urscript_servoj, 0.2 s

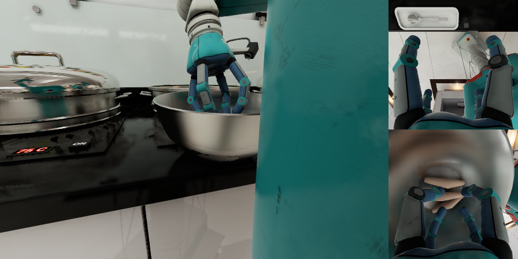R joints 104 108 -99 142 -55 82 137, 216 -331 938, -33 19 -92, 3 98 19, 41, tips 0 -28 122, 27 0 122, 0 26 123, -27 0 122. L joints 138 29 -94 65 -42 98 -28, 419 -2 1173, 0 0 -100, 0 -100 0, 126, tips 0 73 123, 73 0 123, 0 -73 123, -73 0 123. Torso joints 359. Camera 124 -81 993, 47 -82 -31, -87 -50 0
servoj([1.8133, 1.8873, -1.7206, 2.4701, -0.9672, 1.4337, 2.3880]) # right
rq_move(172) # right
set_thumb([0.000, -0.028, 0.122]) # right
set_index([0.027, 0.000, 0.122]) # right
set_middle([0.000, 0.026, 0.123]) # right
set_ring([-0.027, 0.000, 0.122]) # right
servoj([2.4169, 0.5128, -1.6424, 1.1280, -0.7348, 1.7050, -0.4836]) # left
rq_move(0) # left
set_thumb([0.000, 0.073, 0.123]) # left
set_index([0.073, 0.000, 0.123]) # left
set_middle([0.000, -0.073, 0.123]) # left
set_ring([-0.073, 0.000, 0.123]) # left
set_torso([0.359])

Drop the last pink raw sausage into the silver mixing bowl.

servoj([1.8132, 1.8869, -1.7205, 2.4673, -0.9680, 1.4336, 2.3860]) # right
rq_move(152) # right
set_thumb([0.000, -0.032, 0.122]) # right
set_index([0.032, 0.000, 0.123]) # right
set_middle([0.000, 0.032, 0.123]) # right
set_ring([-0.032, 0.000, 0.123]) # right
servoj([2.4167, 0.5124, -1.6425, 1.1272, -0.7349, 1.7052, -0.4840]) # left
